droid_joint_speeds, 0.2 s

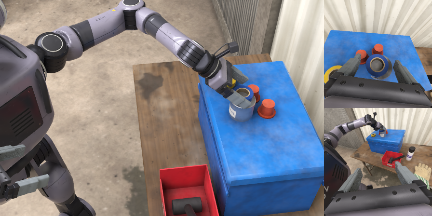R joints 59 34 -26 136 -88 77 11, 315 -44 1178, 17 87 -46, 98 -20 -1, 94. L joints 67 84 -62 103 -133 66 60, 512 561 1050, 64 42 -64, 56 -83 2, 94. Torso joints 386. Camera 887 -297 1960, -42 53 -73, 79 62 -1

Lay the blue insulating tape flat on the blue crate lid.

[0.00, 0.00, 0.00, 0.00, 0.00, 0.00, 0.00, 0.00, 0.00, 0.00, 0.00, 0.00, 0.00, 0.01, -0.01, 0.42, 0.000]
